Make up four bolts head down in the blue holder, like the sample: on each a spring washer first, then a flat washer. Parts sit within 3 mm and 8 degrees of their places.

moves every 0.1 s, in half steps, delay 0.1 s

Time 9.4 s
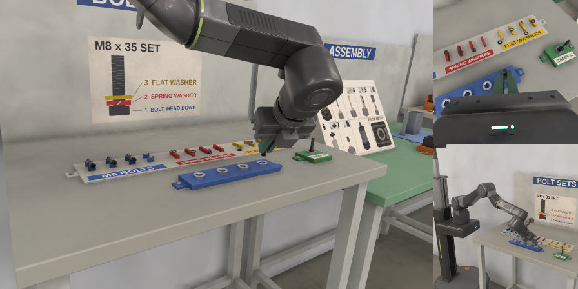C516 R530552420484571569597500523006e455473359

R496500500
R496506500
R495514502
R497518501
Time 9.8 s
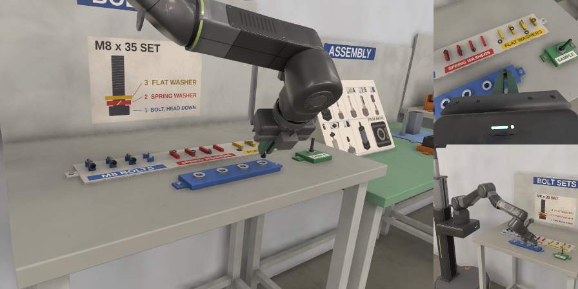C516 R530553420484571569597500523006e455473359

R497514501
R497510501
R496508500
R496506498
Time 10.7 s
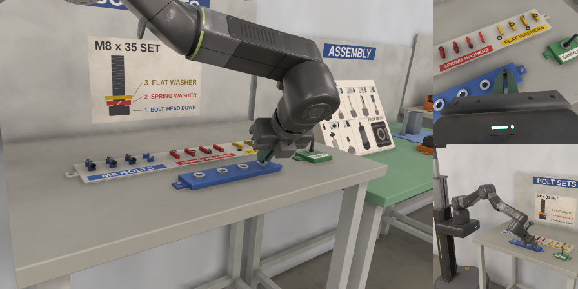C516 R530557420484570569597500523006e456475359

hold
R497498501
hold
R497488501496500498504
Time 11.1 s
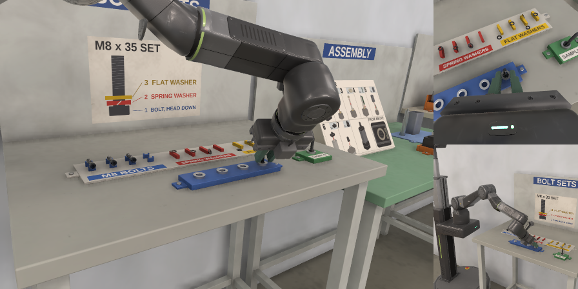C516 R530557420484571569597500523018e456476359

R497476501489498494500
R493460501481498488500
R488448501474496484500
R478450500471496483500
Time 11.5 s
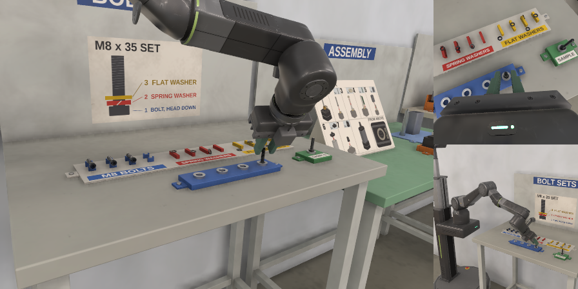C516 R529551420487578561597497525022e453471361

R461468498468496483500
R443484497466496482500
R432494496466494482500
R428500496466494482500
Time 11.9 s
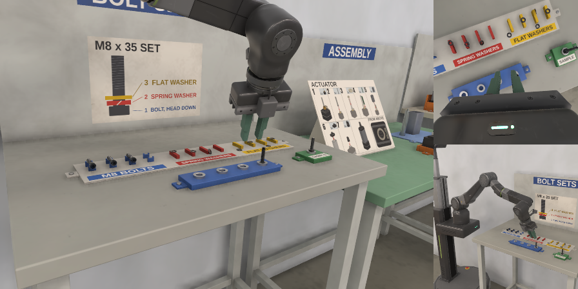C516 R520545420497591540595490529022e442457366

R428504496466496482500
R426504495467496485500
R426502495467494485500
R428502496465494484500
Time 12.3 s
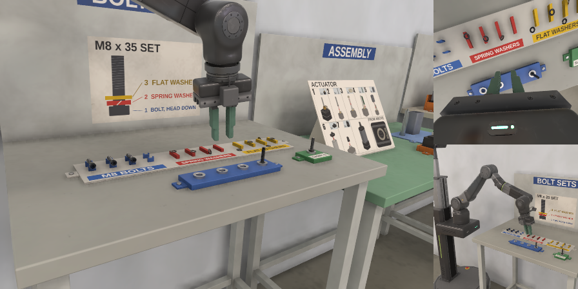C516 R504546418507598517592487536022e428445372

R428502496465494484500
R429504494466494487500
R429504494466496487500
R429502494466496487500
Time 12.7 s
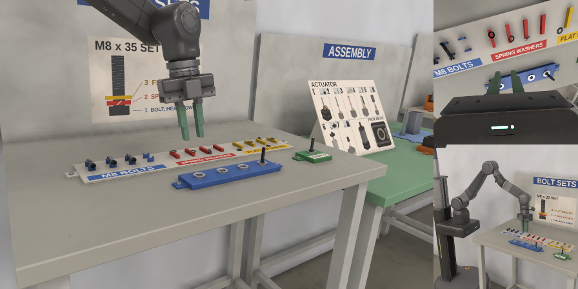C516 R489547417518598492589487544022e416439378

R429502494465494489500
R429504494465494489500
R429504494465496489500
R430504495465496489500
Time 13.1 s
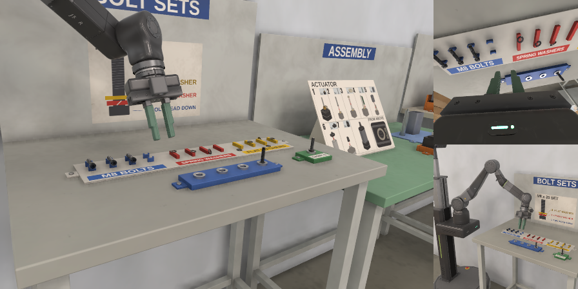C516 R473548417529590468586491550022e406438384

R433506494465496489500
R444512495467496490500
R457518496472496492500
R473520495478498495500
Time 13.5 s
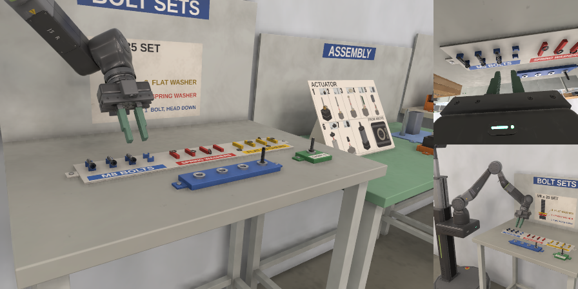C516 R460550416537577448584497555022e398441393

R487516495486500497500
R495510497492500498500
hold
hold
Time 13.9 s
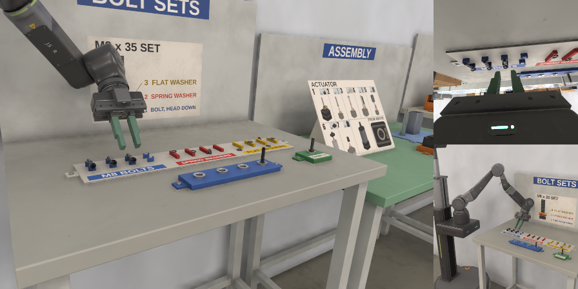C516 R457553416539570441583500555022e397446399

R501500498
hold
R501506498
R499518497
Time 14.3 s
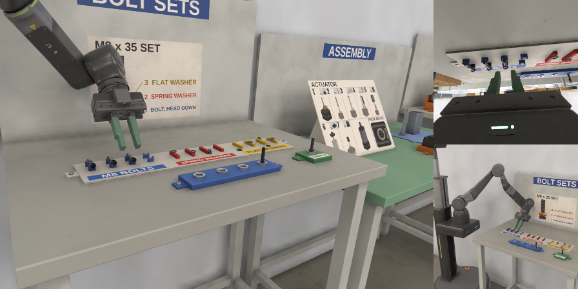C516 R457554416539571441583500555022e397446399

R499526497
R501524498
R501516498
R499506497
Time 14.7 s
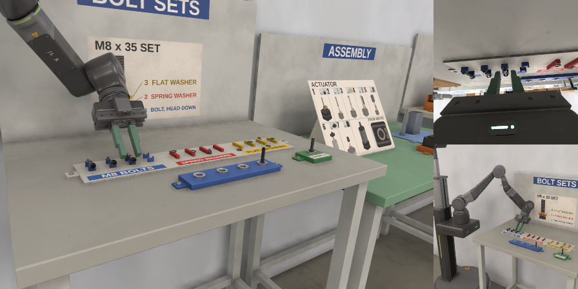C516 R457559416539570441583500555022e398449401

hold
hold
R501498498502500501478
hold
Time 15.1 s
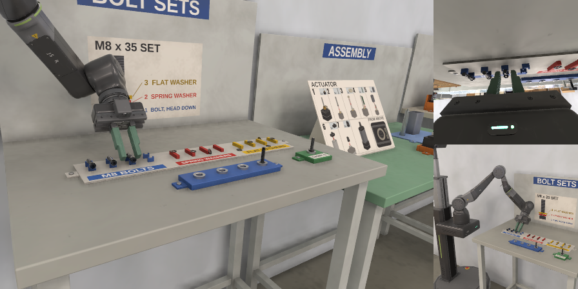C516 R457559416539571441583500555022e398450401

R499498497
hold
hold
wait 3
R501482498504500500500
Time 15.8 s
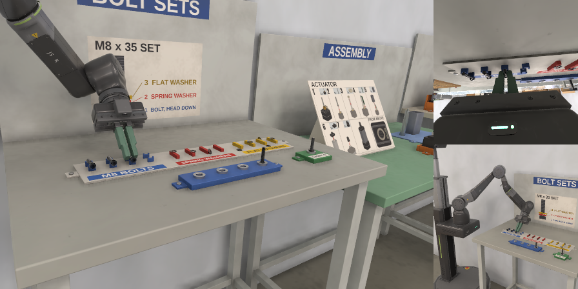C516 R457559416539571441583500555006e398449401

R501466498510500503500
R506456497519502507500
R515456497527502514500
R531468496534502518500
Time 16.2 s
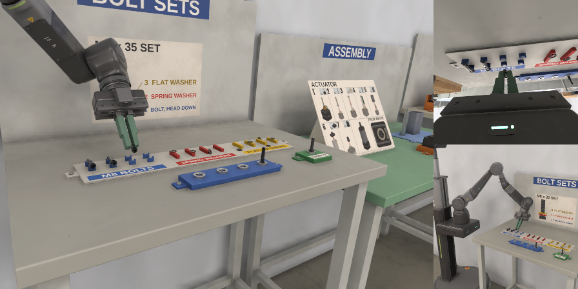C516 R458553416537576447584498555006e397443396

R543482495535502516500
R552492496533502515500
R556496496535502516500
R559496495535502516500
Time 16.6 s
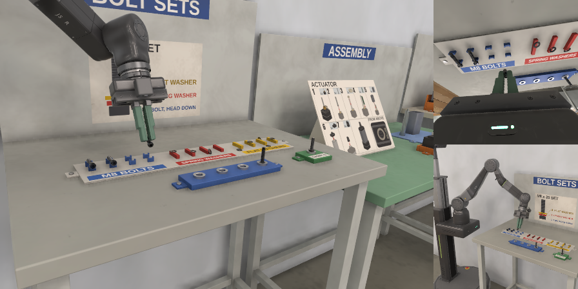C516 R468549415524592470585495553006e402436385

R559496495532504517500
R556496496532504517500
R556496496534502518500
R559496495534502518500
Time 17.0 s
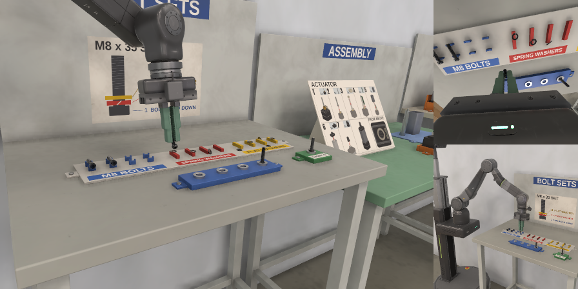C516 R481548414511599494587494549006e412436377

R559498495532502517500
R556496496532502517500
R556496496534504518500
R558496497534504518500
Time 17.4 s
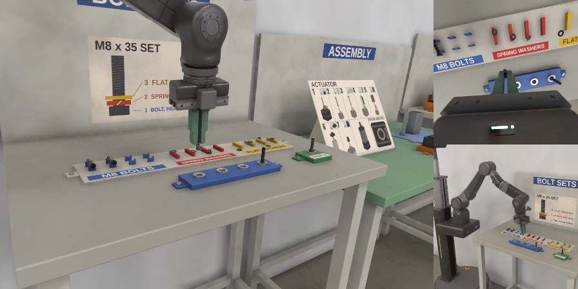C516 R494548414498598518589494546006e423439370

R556498496531502518500
R556496496531502518500
R556496496533502519500
R552500496533502519500
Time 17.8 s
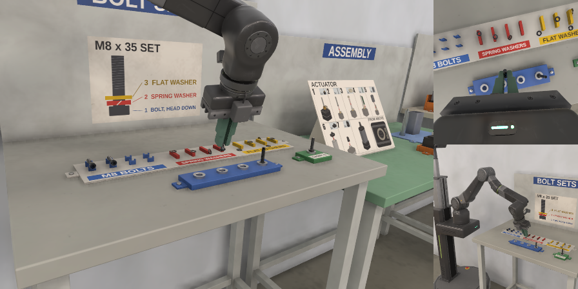C516 R506548413486591539590496543006e436448364

R545504496531502518500
R533510497527502517500
R523516499525502513500
R512516499518502509500
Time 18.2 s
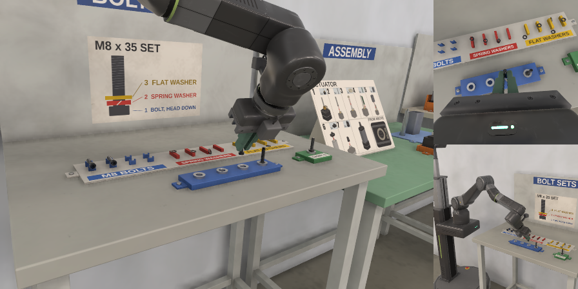C516 R517550412474576560591499541006e449461358

R504512500509502505500
R499504502504500502500
R497500501502500501500
hold
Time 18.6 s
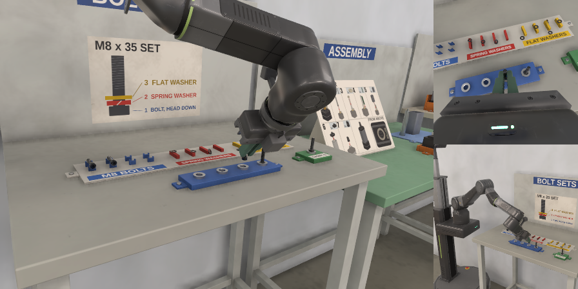C516 R519552413472570565592500540006e453467356

hold
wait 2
R495498502
hold
hold
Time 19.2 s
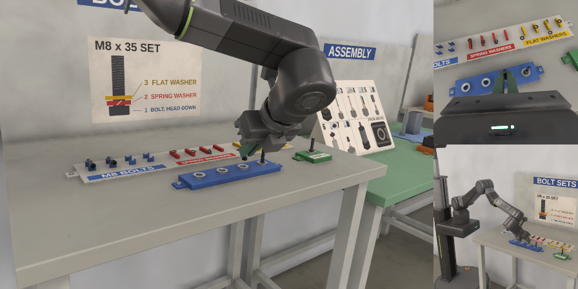C516 R518552412472570565592500540006e453467356

R497498501
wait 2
R496506500
R496516500
R497516501
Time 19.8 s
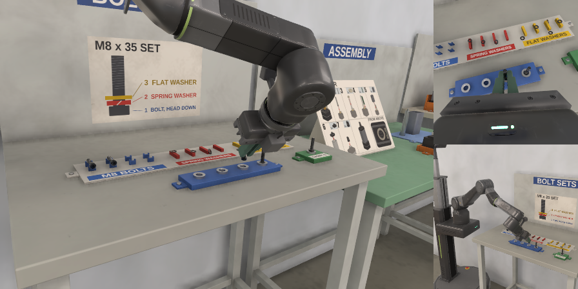C516 R518553413472570565592500540006e453467356

R497512501
R496510500
R496510500
hold
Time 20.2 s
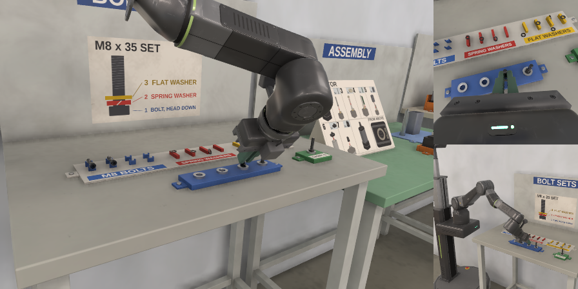C516 R518556413472570565592500540006e454469357

R497502501
hold
hold
R497498501500500500512
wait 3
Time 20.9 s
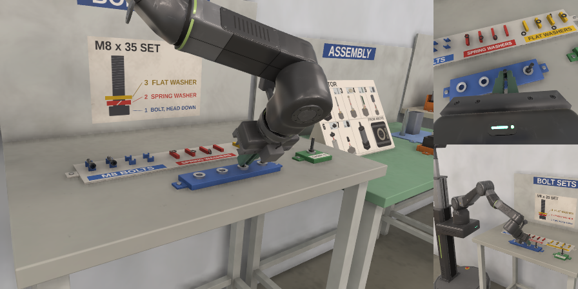C516 R518557413472570565592500540006e454469357

hold
hold
R498490499496500498504
R498478499489500494500
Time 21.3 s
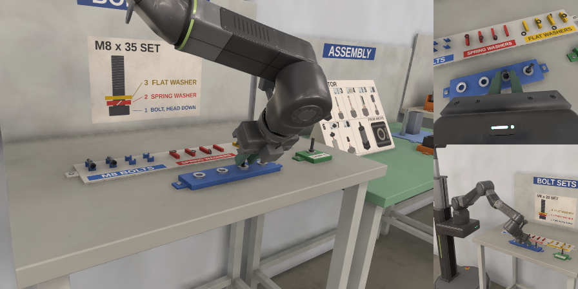C516 R518557413472570565592500540018e454469357

R496462500483498489500
R491448500474498484500
R478450500470498480500
R460466499470498480500
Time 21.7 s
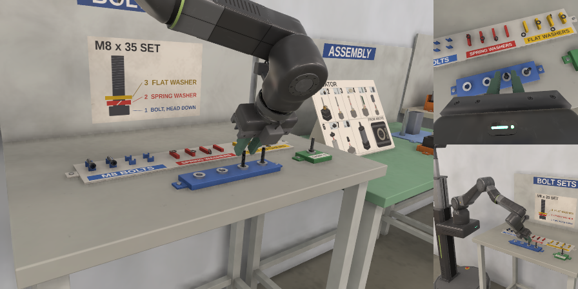C516 R518550413477580556591498541022e449462359

R447484497469498482500
R437496496467498481500
R430502500467498481500
R428502499468498483500
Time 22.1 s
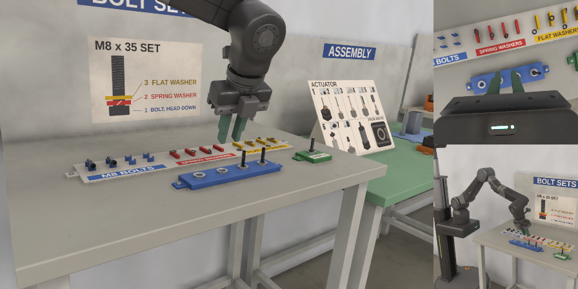C516 R507546412489593535590495543022e435447364

R429502497468496483500
R429502497466496482500
R429502497466498482500
R429504497469498482500
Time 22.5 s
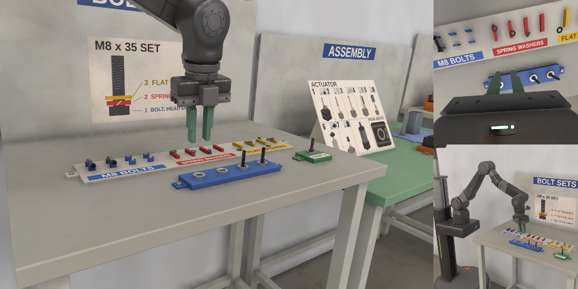C516 R492546412501599511588493547022e421438370

R429504497468496483500
R429502497468496483500
R430502495468498483500
R430504495468498483500
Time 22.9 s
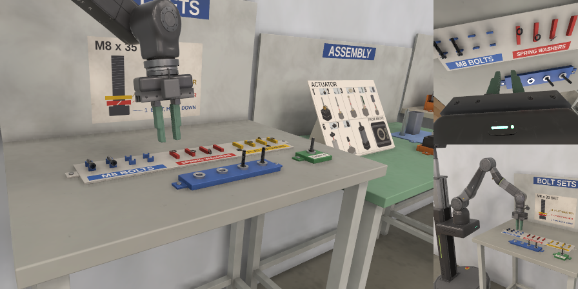C516 R477547411515598487586493550022e409433376

R430504495467498485500
R430504495467498485500
R432504496467498485500
R437506496467498485500
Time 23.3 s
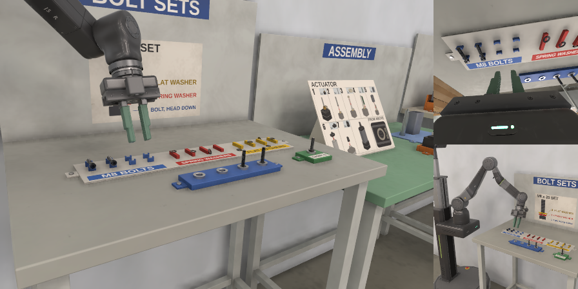C516 R463548411525591467585495553022e399433383

R447512497469498486500
R459518497472498488500
R475520496480500492500
R488516496488500494500
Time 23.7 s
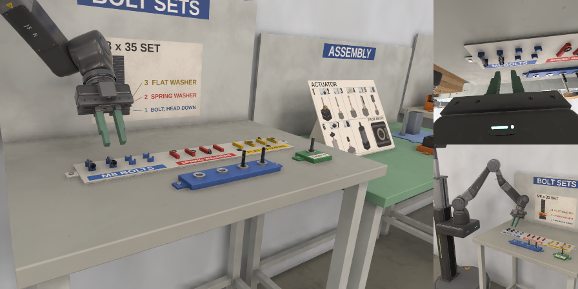C516 R450551410537575446583499555022e392438393

R495510497493500496500
hold
R501500498
hold
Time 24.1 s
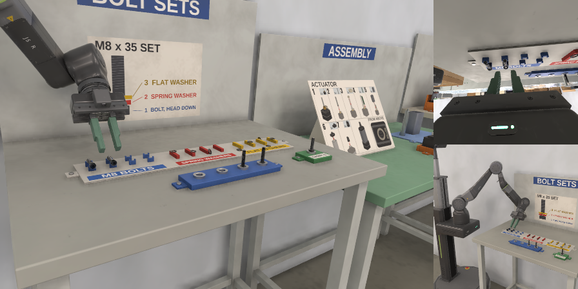C516 R448553410539570441583500555022e392442397

hold
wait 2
R500500496
R501500494
R502498496
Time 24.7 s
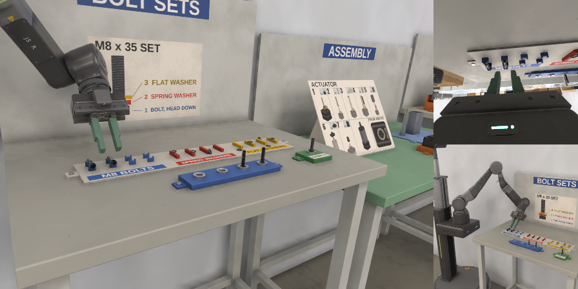C516 R448554410539571441583500555022e392442397

hold
hold
R499512497
R499524497
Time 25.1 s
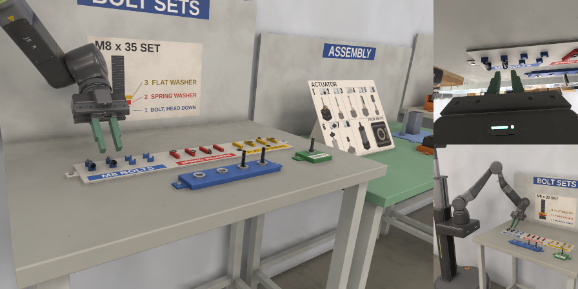C516 R449554410539571441583500555022e392442397

R499526497
R499520497
R499510497
hold
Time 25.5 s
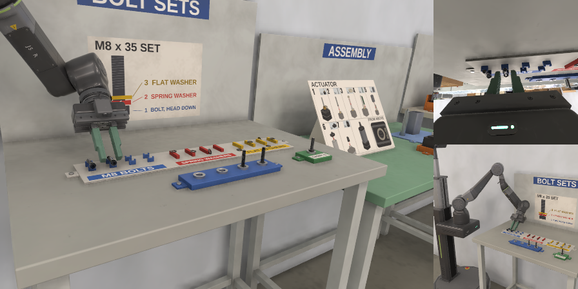C516 R448559410539570441583500555022e393445399

hold
R500500500500500500478
hold
hold
R499498497
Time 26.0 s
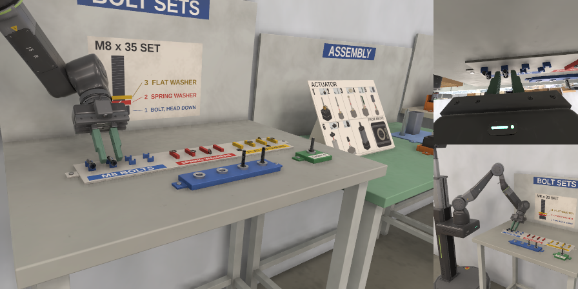C516 R449559410539570441583500555022e393445400

hold
hold
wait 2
R499482497505500503500
R502466496509500505500
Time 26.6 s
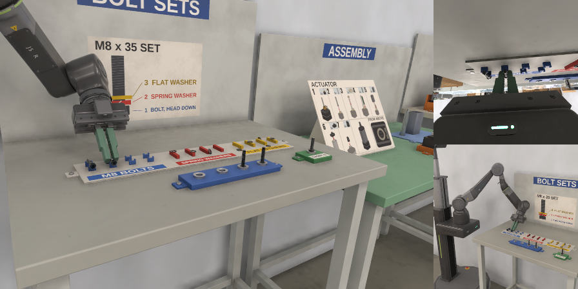C516 R448559410539570441583500555006e393445400

R506456497519500512500
R515456497527500518500
R528466494530500520500
R539482494531500518500
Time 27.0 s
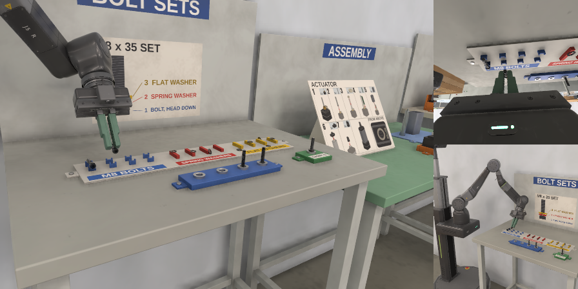C516 R449552410534579448583500555006e393436390

R549492496531500518500
R555496495530500520500
R557496494530500520500
R556496493531500518500
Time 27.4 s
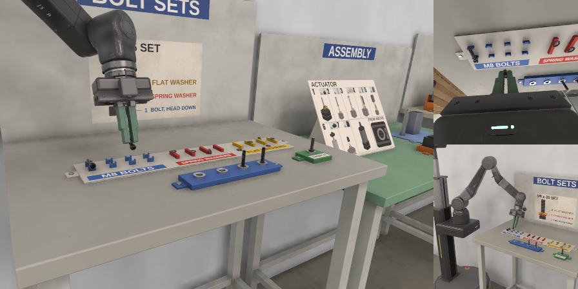C516 R460549409519594471583500555006e400431380

R556496493533500519500
R556498493532500521500
R556498493530500520500
R555496495530500520500
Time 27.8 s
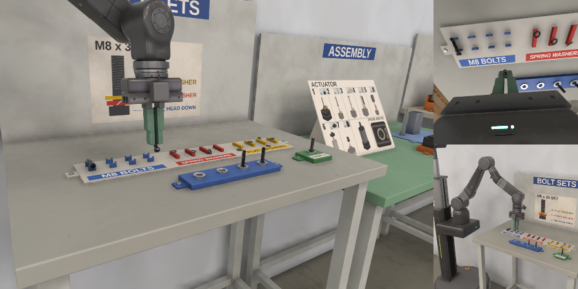C516 R471548408506599491583500555006e410432372

R555496495530500520500
R556498493531500518500
R557496494531500518500
R555496495532500521500
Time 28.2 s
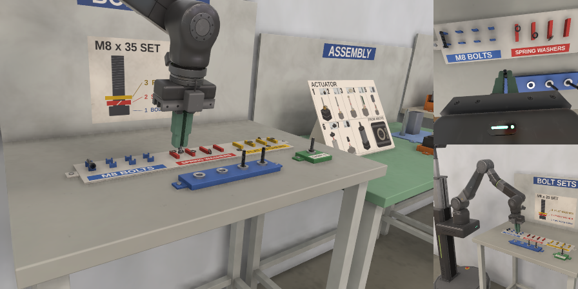C516 R486548407489598517583500555006e423436366

R555496495532500521500
R553498494530500520500
R548500494530500520500
R543504495531500518500
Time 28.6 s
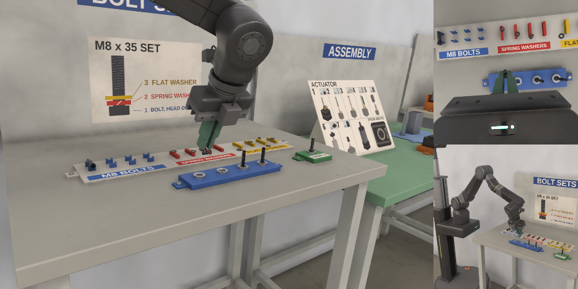C516 R498548406474588539583500555006e437446360

R533510497527500517500
R522516498522500514500
R512516499515500510500
R503510499510500507500
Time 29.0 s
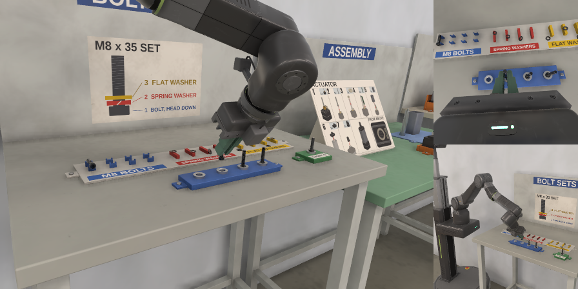C516 R506550405463575555583500556006e448458355

R497504501
hold
hold
hold
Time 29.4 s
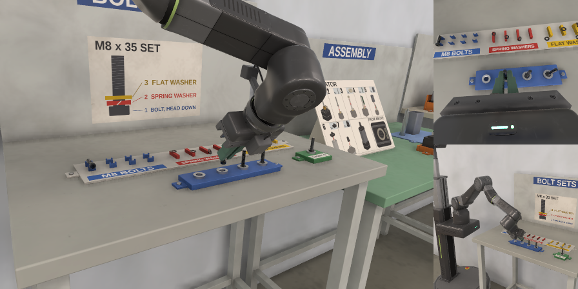C516 R507552405461571558583500556006e451462355

hold
R495498502
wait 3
R497508501
R497516501
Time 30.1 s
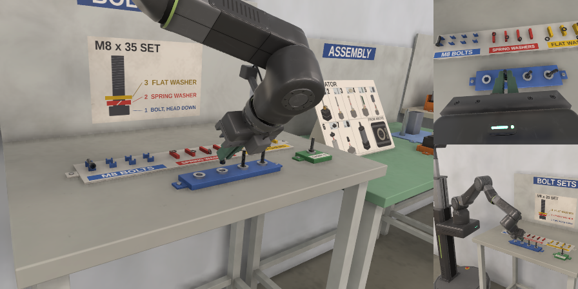C516 R507552405461571558583500556006e450461355

R497518501
R498514499
R498510499
R497508501
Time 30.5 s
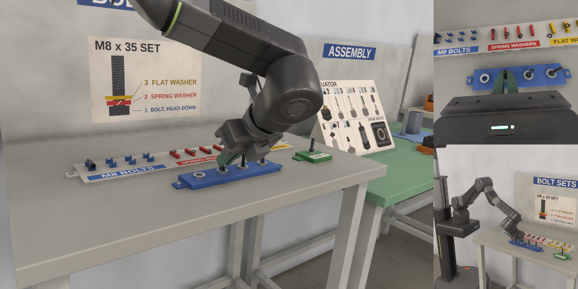C516 R507556405460571558583500556006e452463355

R497504501
hold
hold
R497500501500500500512
hold
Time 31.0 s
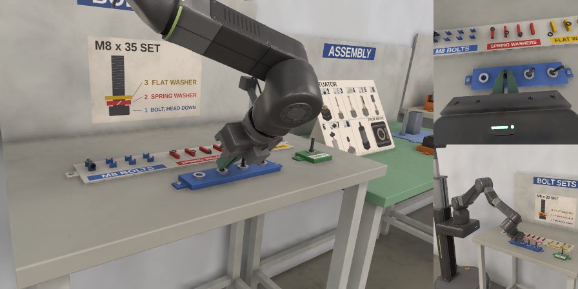C516 R507557405460571559583500556006e452464355

hold
hold
hold
R496498498
R496490498497500496504
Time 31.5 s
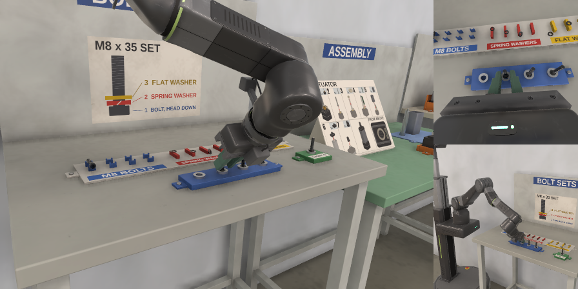C516 R507557405460571559583500556018e452464355

R498478499490500493500
R495462502483500489500
R490450502477500484500
R482452500472500481500
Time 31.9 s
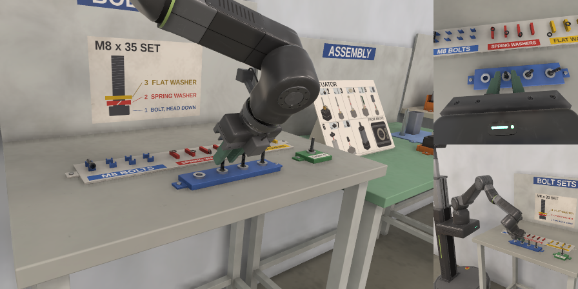C516 R507554405463575555583500556022e449459356

R466466500470500480500
R451484499468500479500
R437494499468500479500
R431500498470500480500
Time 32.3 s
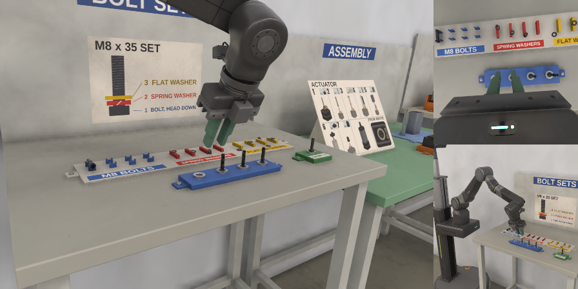C516 R500546405477591535583500555022e436445361

R431502498470500480500
R433502499469500482500
R432504501469500482500
R431504498470500480500
